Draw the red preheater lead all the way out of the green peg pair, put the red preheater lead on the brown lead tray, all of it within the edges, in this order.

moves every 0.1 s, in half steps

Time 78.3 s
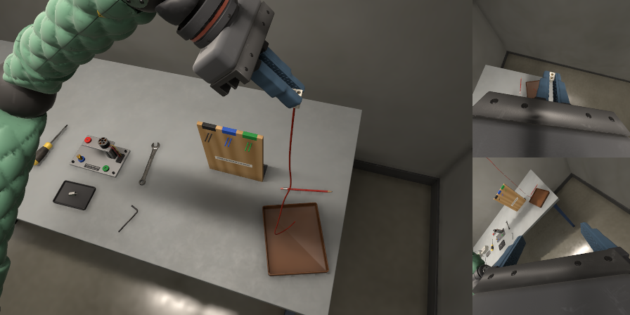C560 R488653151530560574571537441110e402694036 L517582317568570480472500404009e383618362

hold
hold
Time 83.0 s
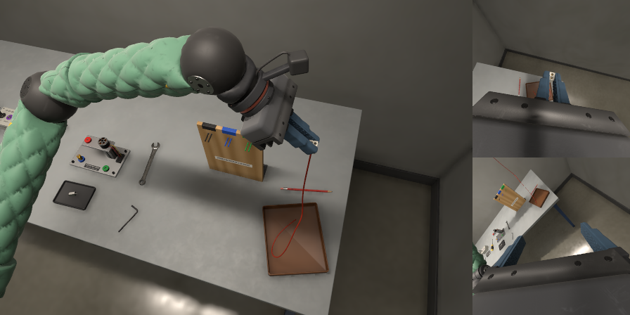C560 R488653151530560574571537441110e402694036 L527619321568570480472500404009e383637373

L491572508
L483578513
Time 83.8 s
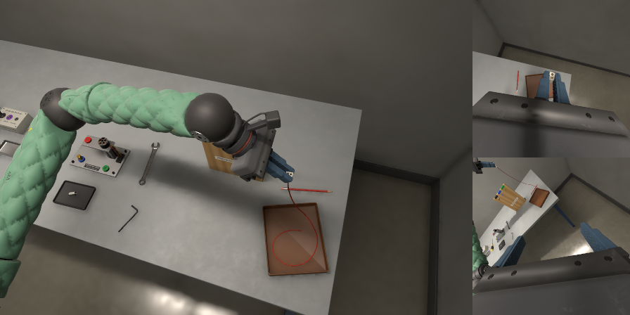C560 R488653151530560574571537441110e401694036 L520655327568570480472500404009e374665385

L485602478
L494602462
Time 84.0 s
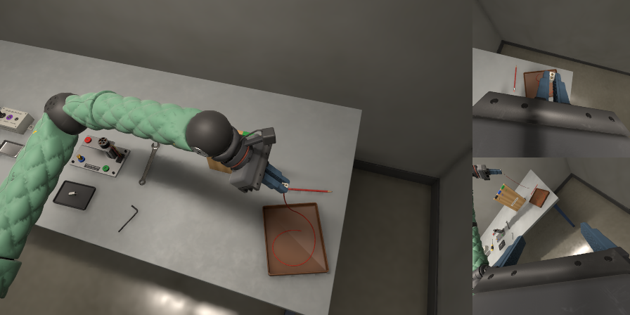C560 R488652151530560574571537441110e401694036 L518669325568570480472500404009e372671387

R498498496 L499594453
L498594448
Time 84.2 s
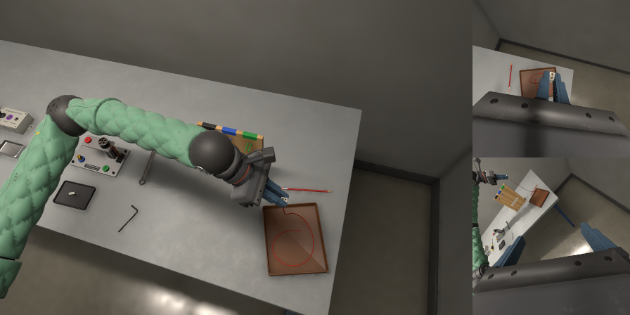C560 R488653151530560574571537441110e401694036 L519679321568570480472500404009e372673387

L494596446
L487590446
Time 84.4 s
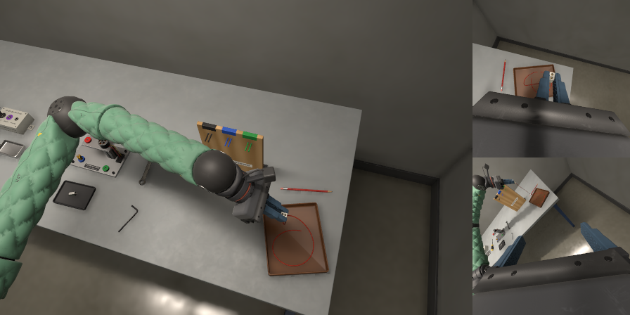C560 R488653151530560574571537441110e401694036 L519689315568570480472500404009e372674387

R496496500 L482594443
L479590444501500498500
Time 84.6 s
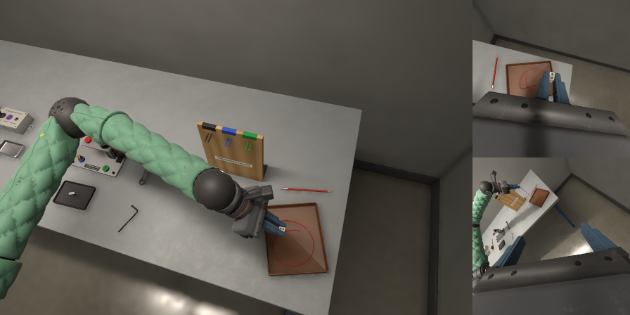C560 R488653151530560574571537441110e401694036 L517699310568570480472500404009e373676387

L480590447504500498500e519502495
L483598458514500496500e526492492
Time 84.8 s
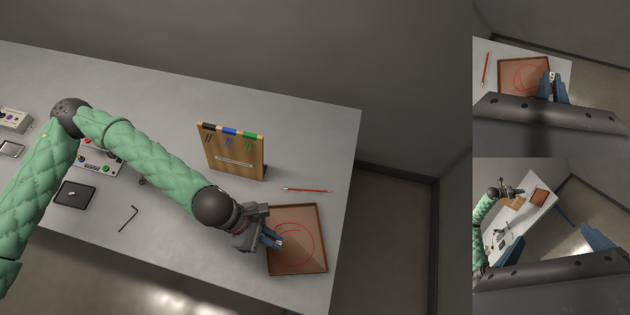C560 R488652151530560574571537441110e401694036 L515709304569570481472502404009e374677387

L487596471521500496500e533482487
L493558484516502496500
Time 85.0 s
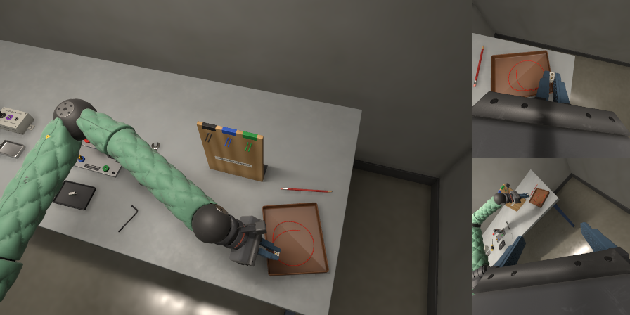C560 R488652151530560574571537441110e401694036 L514720301570570486472509404009e376676387

hold
hold
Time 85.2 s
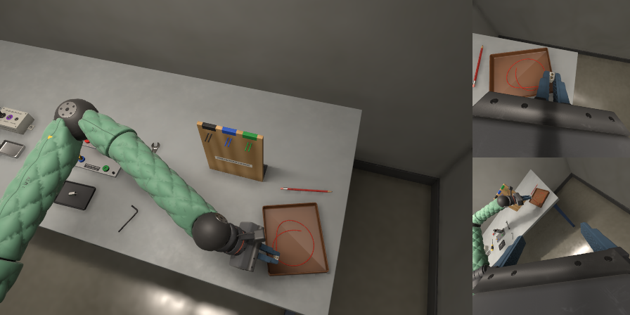C560 R488653151530560574571537441110e402694036 L514723301571570488472512405009e376676386

hold
hold
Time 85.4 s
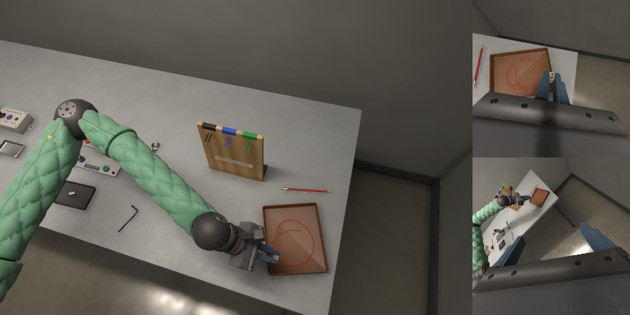C560 R488652151530560574571537441110e402694036 L514723301570570488472512405009e376676386

L498496499
hold
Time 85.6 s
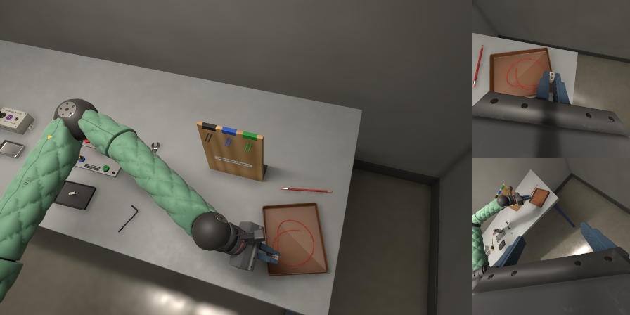C560 R488652151530560574571537441110e401694036 L514723301570570488472512405009e376676386

L498496499
L498496499
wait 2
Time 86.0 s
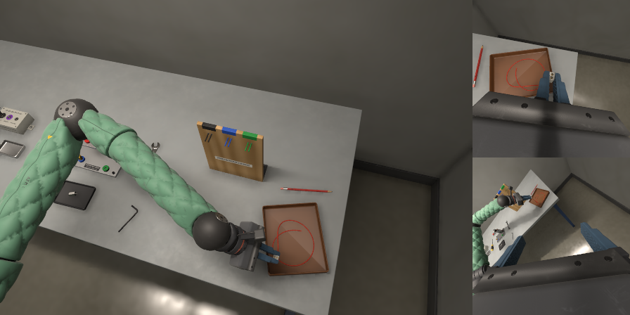C560 R488652151530560574571537441110e402694036 L514723301570570488472512405009e376676386

L501538505516498496500
L506582513529498494500
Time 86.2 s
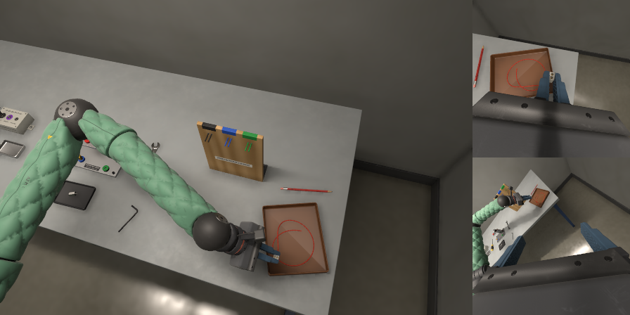C560 R488652151530560574571537441110e402694036 L515723301571570488472512405009e377675386

L510602515532500493500
L509590517527500493500
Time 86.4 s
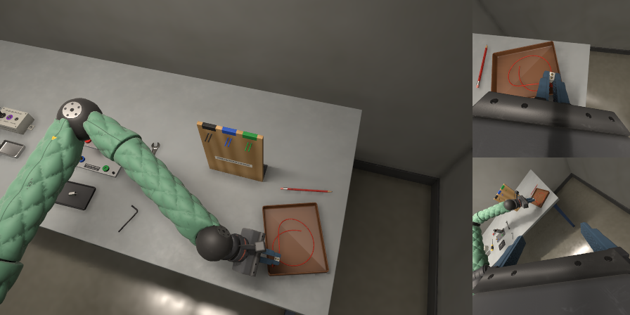C560 R488653151530560574571537441110e402694036 L516736303573569499473527408009e381673384

L508578514519500495500
L506564510512500495500e544494479
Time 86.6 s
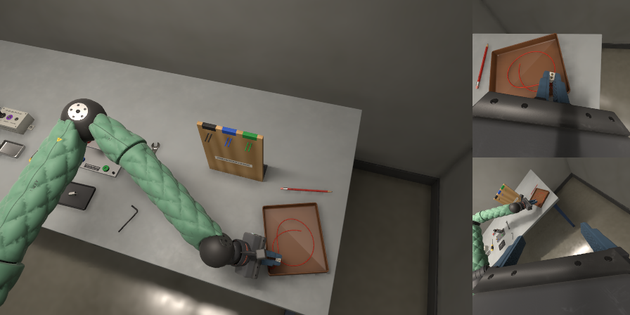C560 R488653151530560574571537441110e402694036 L517745305574567504474535410009e385672383

L504548505e538496483
L502534504503500499500e532494484
